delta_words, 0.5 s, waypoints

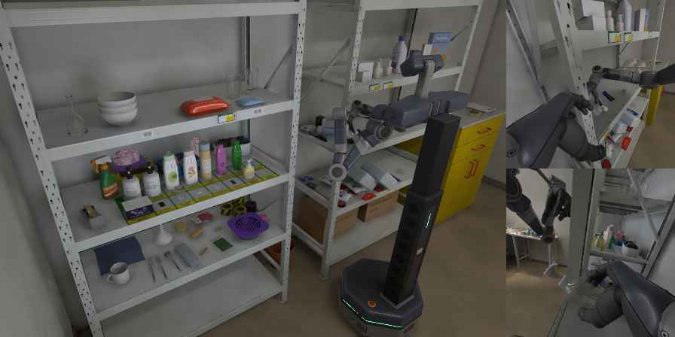R 596 834 2056, -4 80 -60, -87 -32 -38, 45, tips 15 16 124, 24 76 125, 6 76 125, -10 43 55, -22 42 51. L 561 704 1844, 52 82 26, 4 28 -96, 70, tips 15 -4 125, 23 -90 125, 6 -89 126, -10 -40 66, -21 -39 60. Base. Camera 942, 0 47 88, 100 0 0

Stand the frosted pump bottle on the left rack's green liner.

R right 41 up 8 near 20 tipnear 12 tipright 13 close 15t504540487i498478495m499480494r500500500l500500500 L right 60 up 41 away 39 tipaway 4 cw 11 tipleft 17 open 1t500500500i500500500m500500500r500500500l500500500 B500500500
